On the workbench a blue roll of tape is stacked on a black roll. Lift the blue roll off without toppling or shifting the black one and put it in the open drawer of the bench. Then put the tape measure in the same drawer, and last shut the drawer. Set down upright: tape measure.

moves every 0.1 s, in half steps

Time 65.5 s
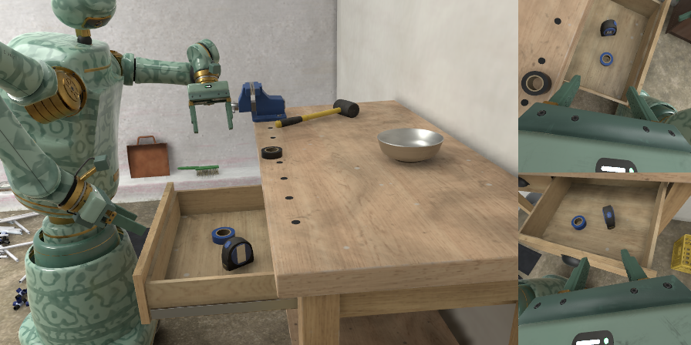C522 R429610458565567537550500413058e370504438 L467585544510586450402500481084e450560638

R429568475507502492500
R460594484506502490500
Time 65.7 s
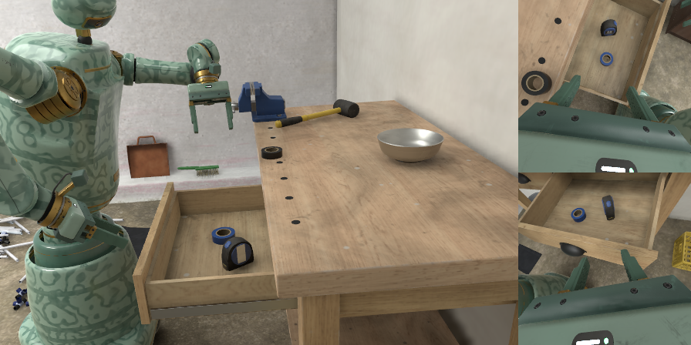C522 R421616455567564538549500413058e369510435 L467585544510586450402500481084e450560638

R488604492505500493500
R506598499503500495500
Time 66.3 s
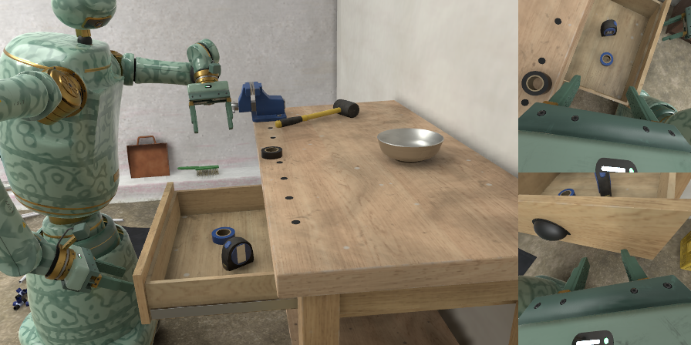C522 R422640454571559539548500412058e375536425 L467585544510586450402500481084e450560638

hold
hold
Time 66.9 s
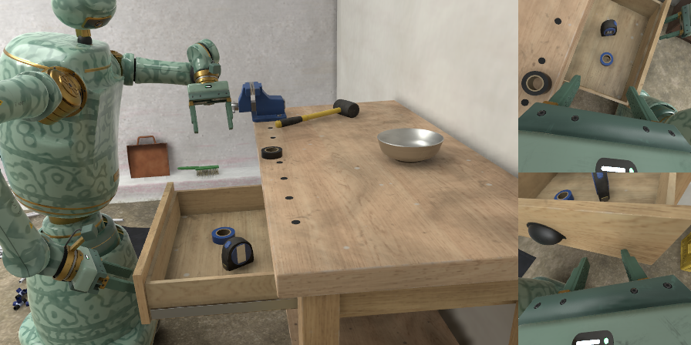C522 R426640454571559539548500412057e376537425 L467585544510586450402500481084e450560638

R545496498500502498500
R558496502503504493500
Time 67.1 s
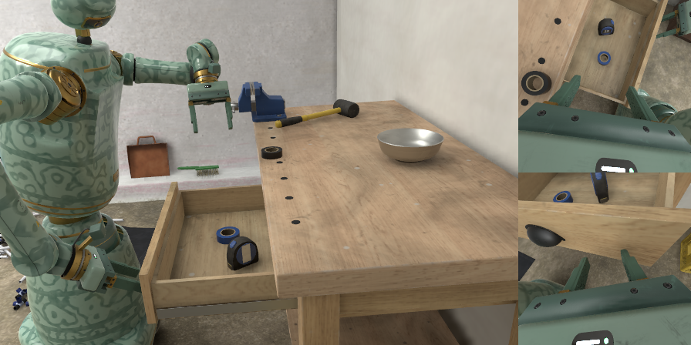C522 R430640454571559539547500412057e376537425 L467585544510586450402500481084e450560638

R572496500504506489500
R586496501505510485500 L500500500
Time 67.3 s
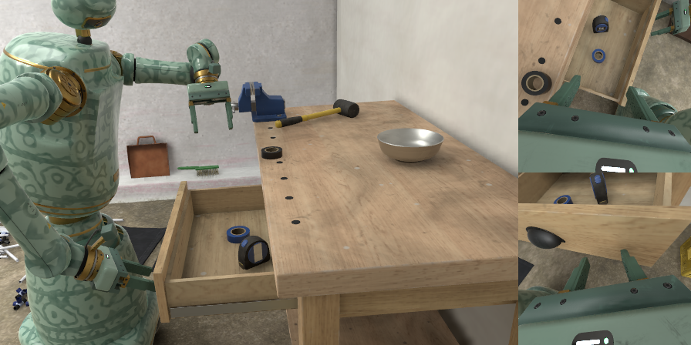C522 R438640455574555538545501411057e378540425 L467585544510586450402500481084e450560638

R599496503504512483500
R612494504506512480500
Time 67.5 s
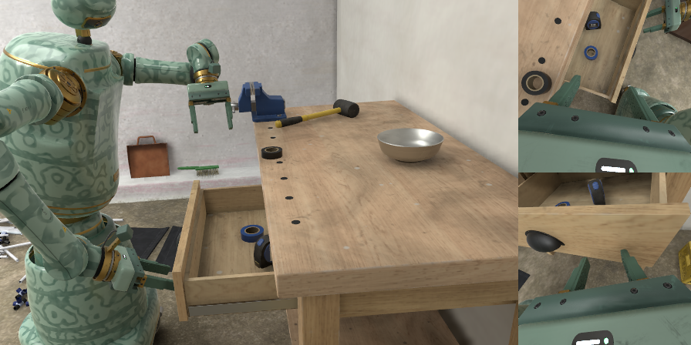C522 R449641455579550536542500409057e380544425 L467585544510586450402500481084e450560638

R619494502506514480500
R619494502506514480500
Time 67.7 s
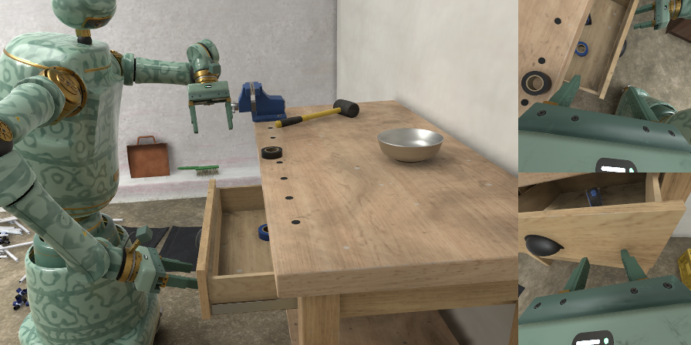C522 R461641456583544533537500407057e384550425 L467585544510586450402500481084e450560638

R619494502506514480500
R619494502505514478500
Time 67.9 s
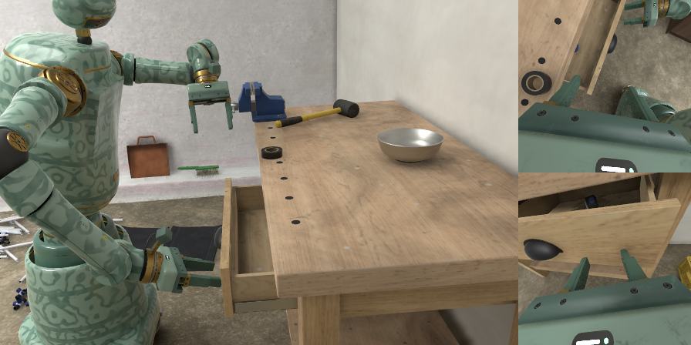C522 R473640457588537530533500405057e389556426 L467585544510586450402500481084e450560638

R619494502506514480500e560556520
R613494503504512483500
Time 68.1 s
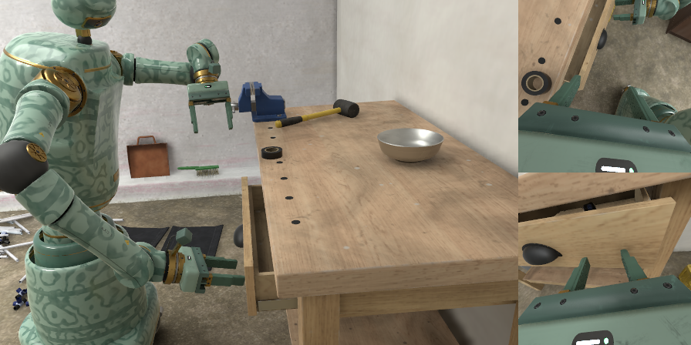C522 R485640457591531527528500404057e395562428 L467585544510586450402500481084e450560638

R607494503503510487500
R593494502
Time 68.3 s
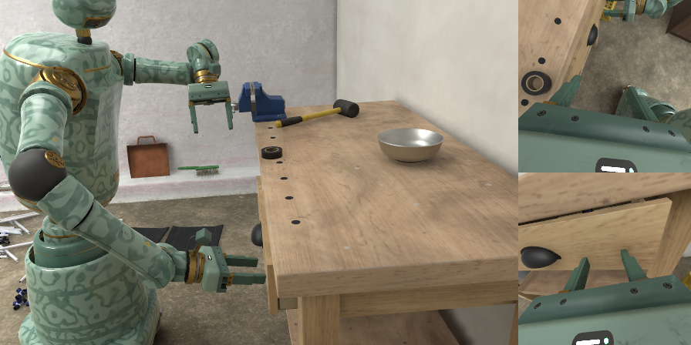C522 R496640458593527524525500403057e401567430 L467585544510586450402500481084e450560638

R578496501
R560496503500500498500
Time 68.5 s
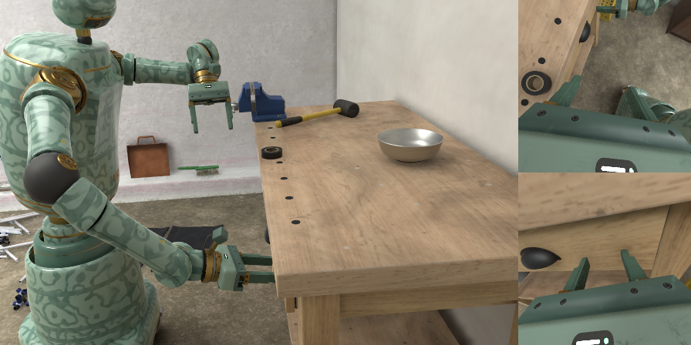C522 R504640458593526524525500403057e406570433 L467585544510586450402500481084e450560638

R546496502
R533498503
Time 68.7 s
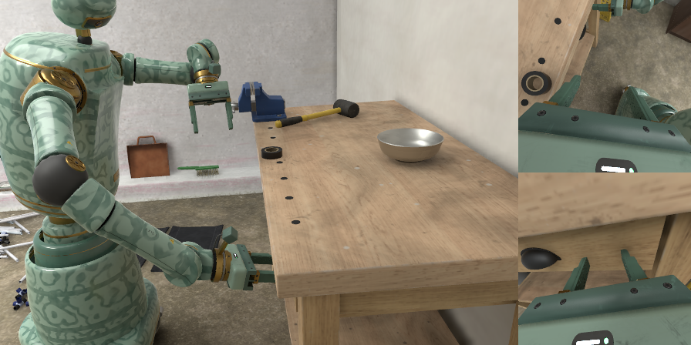C522 R509640458594526524525500403058e408572434 L467585544510586450402500481084e450560638

R527498502
R521500502
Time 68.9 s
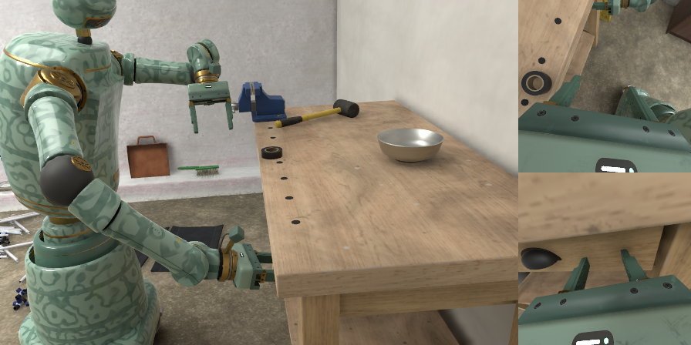C522 R511640458594526524525500403057e410573436 L467585544510586450402500481084e450560638

R519500502
hold
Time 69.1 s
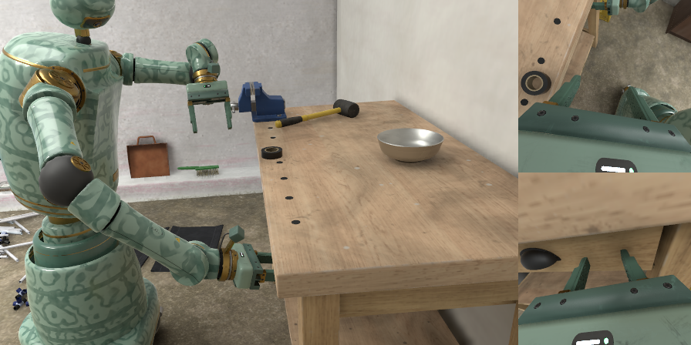C522 R511640458594526523524500403057e411573436 L466585544510586450402500481084e450560638

hold
hold
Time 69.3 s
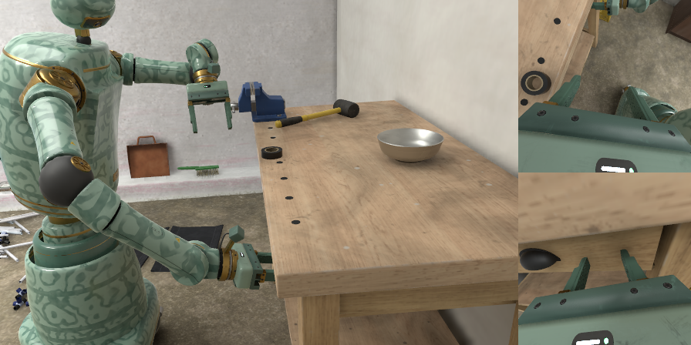C522 R511640458594526523524500403056e411573436 L466585544510586450402500481084e450560638

hold
R502500502500498500540
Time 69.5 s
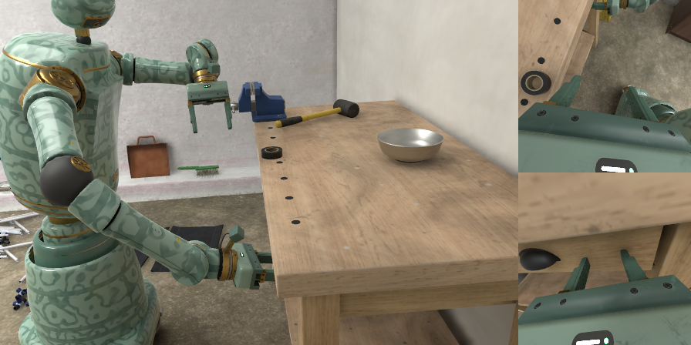C522 R511640458594526523524500403057e411573436 L466585544510586450402500481084e450560638

R484498500500498500540
R459494493500498502540
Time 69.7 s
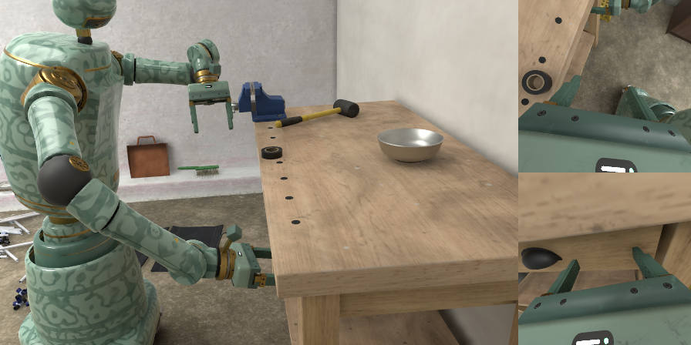C522 R509639458594526523524499403103e410573435 L467585544510586450402500481084e450560638

R438492497502496502514
R428482498
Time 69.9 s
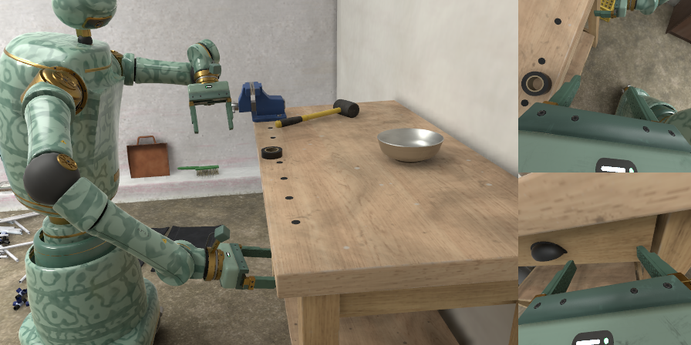C522 R504639457594526524524500403110e406570433 L467585544510586450402500481084e450560638

R432480499
R447482500 L500500502
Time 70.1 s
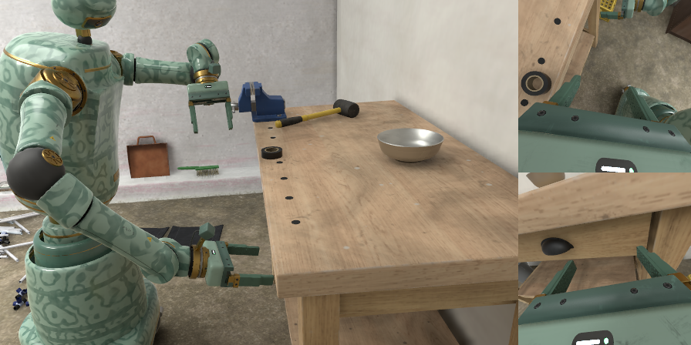C522 R495636457594526524525500403110e401567430 L467585544510586450402500481084e450560638

R461486500
R478492501
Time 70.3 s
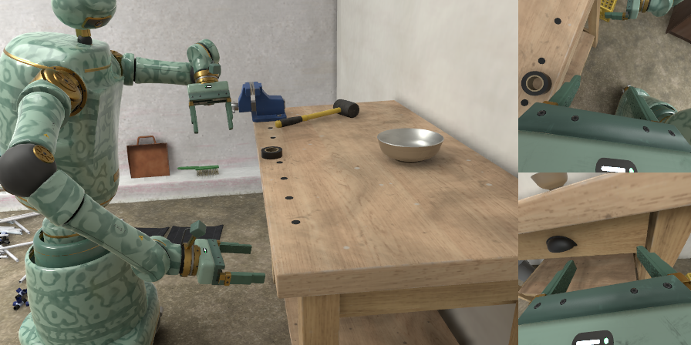C522 R492635457594526524525500403110e398564429 L467585544510586450402500481084e450560638

hold
R498498500
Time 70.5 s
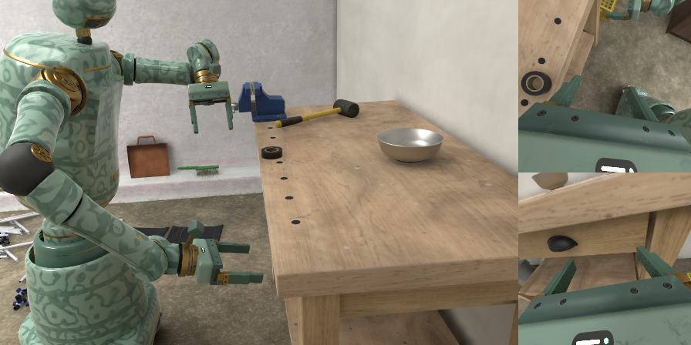C522 R491635457594526524525500403110e397564428 L467585544510586450402500481084e450560638

hold
L498498500
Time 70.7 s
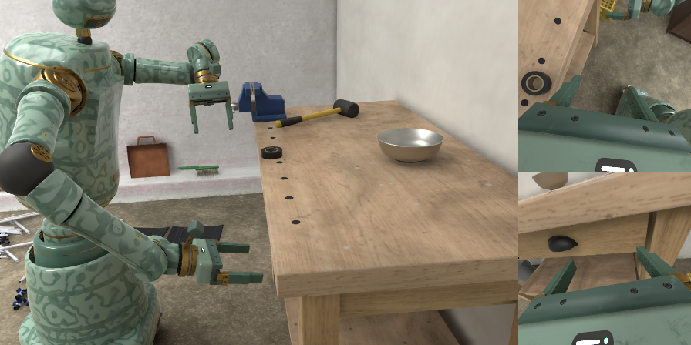C522 R491635457594526524525500403110e397564428 L467585544510586450402500481084e450560638

hold
hold
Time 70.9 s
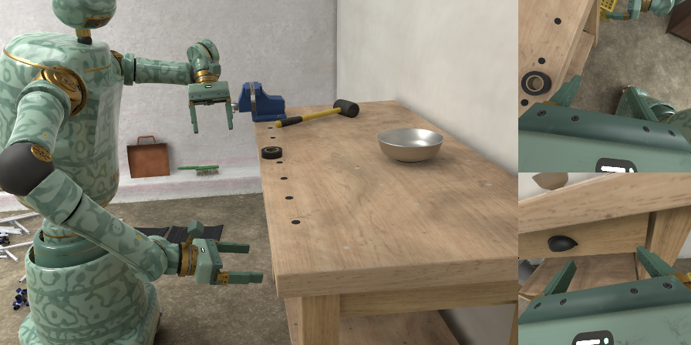C522 R491635457594526524525500403110e397564428 L467585544510586450402500481084e450560638

hold
hold
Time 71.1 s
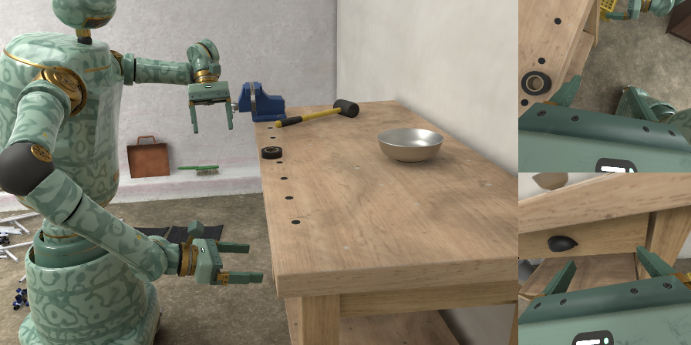C522 R491635457594526524525500403110e397564428 L467585544510586450402500481084e450560638

done
